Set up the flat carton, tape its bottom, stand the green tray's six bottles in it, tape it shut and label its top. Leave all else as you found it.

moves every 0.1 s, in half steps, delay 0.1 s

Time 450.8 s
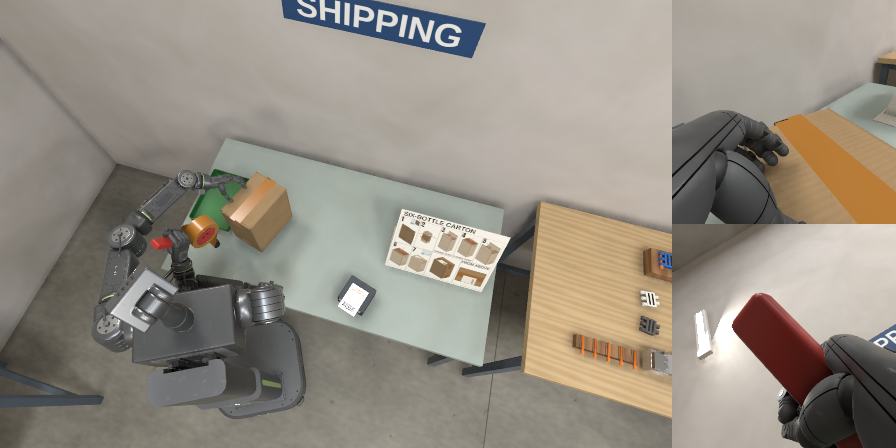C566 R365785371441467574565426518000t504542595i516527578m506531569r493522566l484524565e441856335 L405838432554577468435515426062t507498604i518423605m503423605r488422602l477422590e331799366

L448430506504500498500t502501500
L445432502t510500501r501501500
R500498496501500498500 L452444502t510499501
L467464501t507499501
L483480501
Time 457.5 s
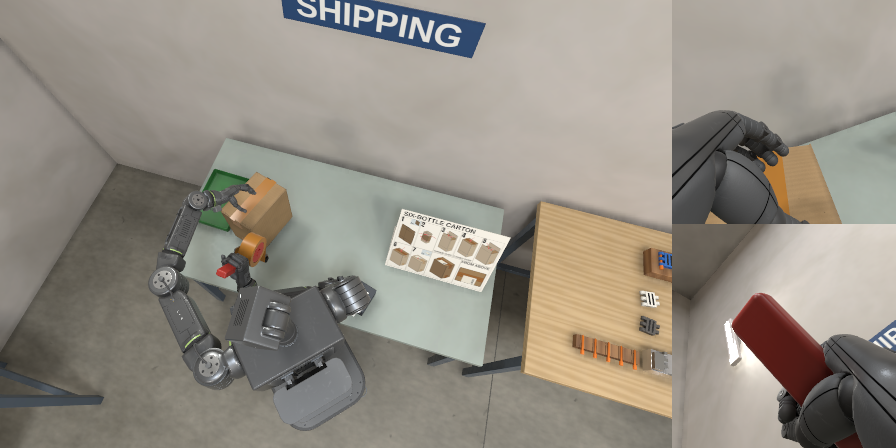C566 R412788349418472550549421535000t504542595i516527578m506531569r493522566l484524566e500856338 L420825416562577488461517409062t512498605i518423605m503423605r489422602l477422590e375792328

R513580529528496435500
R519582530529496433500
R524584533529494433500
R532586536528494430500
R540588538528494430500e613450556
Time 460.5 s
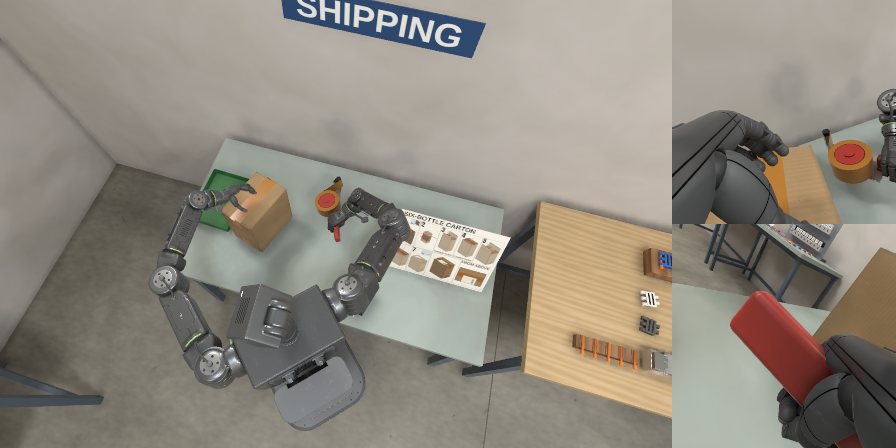C566 R501886411488596474407480469000t504542595i516527578m506531569r493522566l484525566e551803381 L421825417562577488461517409062t512498605i518423605m503423605r489422602l477422590e375792328

hold
R498498499504500500500
hold
hold
R503496499507506500500
R504496500513510498500
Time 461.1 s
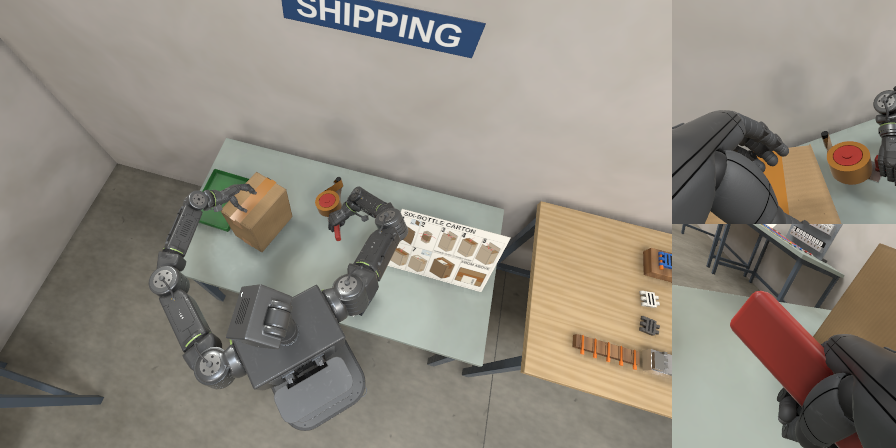C566 R502887412490595471407480470000t504542595i516527578m506531569r493522566l484525566e549804381 L421825417562577488461517409062t512498605i518423605m503423605r489422602l477422590e375792328

R509500501518518494500
R509510501519520492500
R509530501515518495500
R504550500
R503564499
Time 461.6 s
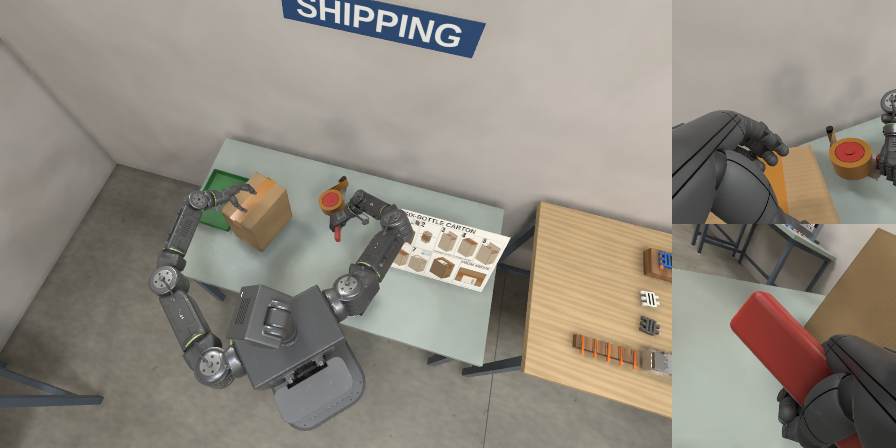C566 R503888412490597477404485476000t504542595i516527578m506531569r493522566l484525566e554802379 L421825417562577488461517409062t512498605i518423605m503423605r489422602l477422590e375792328

R499566497
R499558497
R499548497
R499534497
R499524497
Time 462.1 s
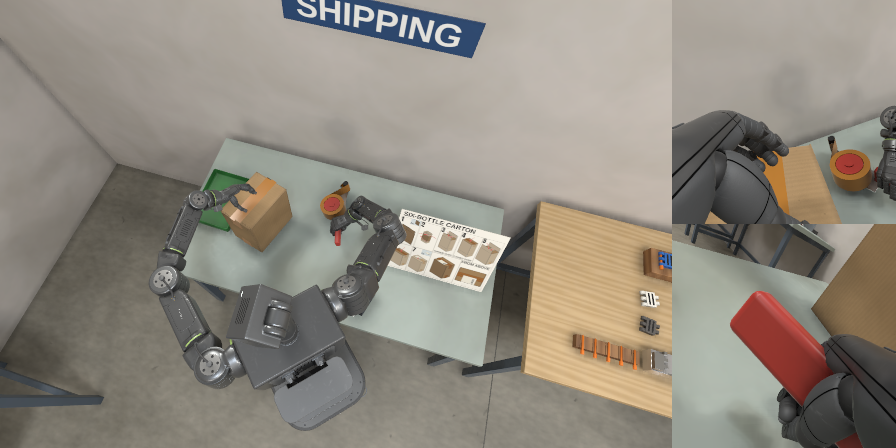C566 R503901413490597479403485479000t504542595i516527578m506531569r493522566l484525566e548810380 L421825417562577488461517409062t512498605i518423605m503423605r489422602l477422590e375792328

hold
R499506497
hold
hold
hold
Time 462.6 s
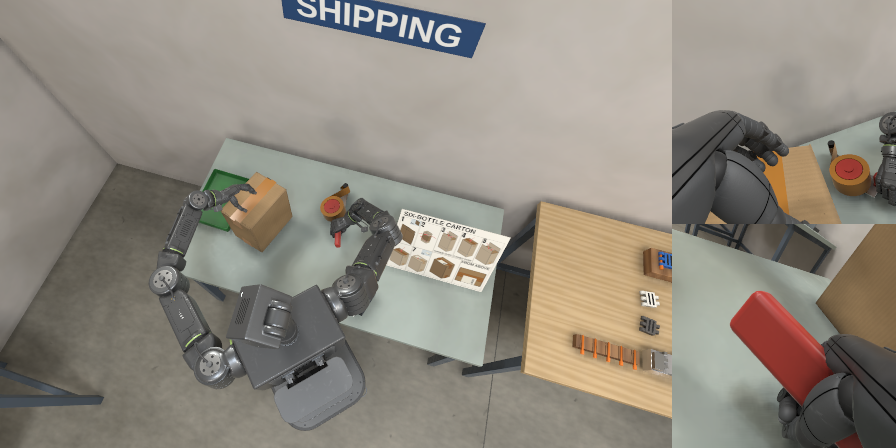C566 R503905413490597480403486479000t504542595i516527578m506531569r493522566l484525566e546813380 L421825417562577488461517409062t512498605i518423605m503423605r489422602l477422590e375792328

hold
hold
R498494499
R498492499
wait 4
R498496499504502498500t503514493m500498498r500499497l502499497
R498496499507502497500t499500500i500499500m500499500r500499500l500499500
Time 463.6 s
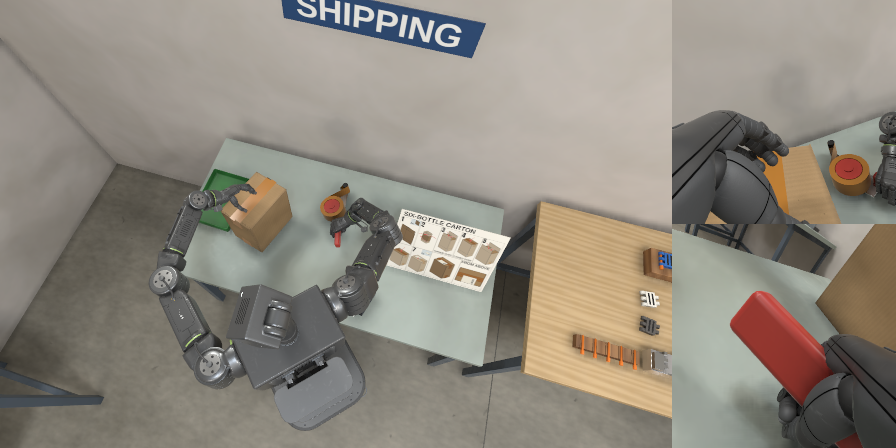C566 R503905413490597480403486479000t504542595i516527578m506531569r493522566l484525566e546813380 L421825417562577488461517409062t512498605i518423605m503423605r489422602l477422590e375792328

R500494500510504495500t499499500i500501500m500501500r500501500l500501500
R500492500513506494500i500502501r500502500l499501500
R502490501516508493500t500502499m500503500r499502501
R502490501519510492500t501499501i501504504m499503503r499503502l499501501
R500490500519510492500t501481506i502520520m498516521r497519521l498518517
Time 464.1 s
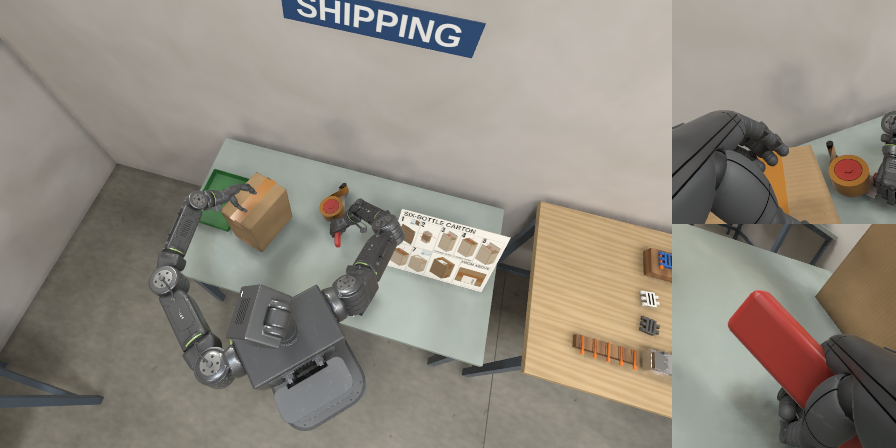C566 R503904413493598484402490482000t505537597i516528579m506531571r493524569l482527570e548811379 L421825417562577488461517409062t512498605i518423605m503423605r489422602l477422590e375792328

R503490499519508492500t506468507i501536525m497535530r497540530l496538523
R501490498517508491500t505469505i500545518m499533526r497544526l492550514
R503490499517508491500t505484502i500528506m500521511r498527511l492539500
R500494500513508494500t503497501i500510501m500510504r500512503l499514498
R500496500512506496500i500499501m500505502r501504501l502498501
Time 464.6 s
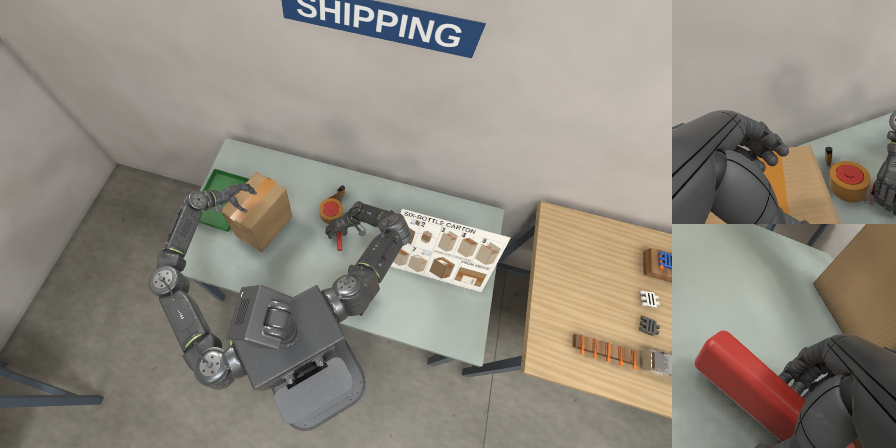C566 R504903414497600494401496486047t510507604i518569605m503564602r489565601l476572593e553806378 L421825417562577488461517409062t512498605i518423605m503423605r489422602l477422590e375792328

Rm500504502l503494502
R499496497t501500500r500502500
Rr500501500
Rm500501500
hold
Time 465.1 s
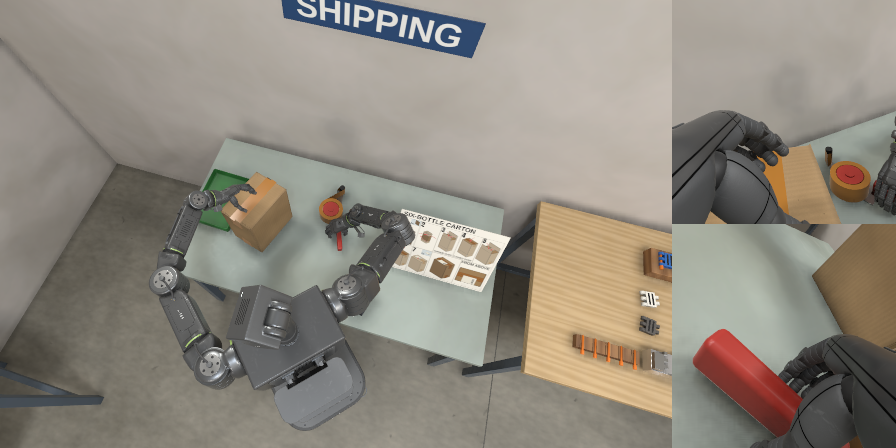C566 R504903414500600500401500489052t512507605i518572606m504571605r489572602l477574592e555805377 L421825417562577488461517409062t512498605i518423605m503423605r489422602l477422590e375792328

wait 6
R499486497
R499472497
R499452497
R501438498
R501428498
